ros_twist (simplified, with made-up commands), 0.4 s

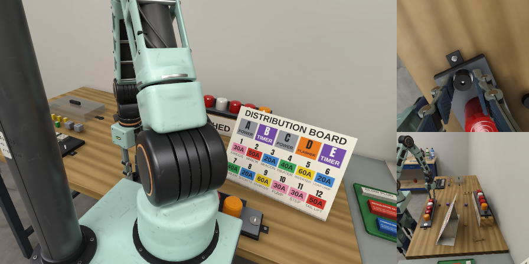R 275 268 49, 0 0 -100, 98 -18 0, 32. Base. Camera -225 -112 558, 82 28 -49, 36 -93 8

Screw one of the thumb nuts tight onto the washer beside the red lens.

twist: {linear: {x: 0.001, y: 0.000, z: 0.000}, angular: {x: 0.01, y: 0.02, z: 2.18}}
gripper: {position: 0.032}
cmd_vel: {linear: {x: 0.000, y: 0.000}, angular: {z: 0.000}}
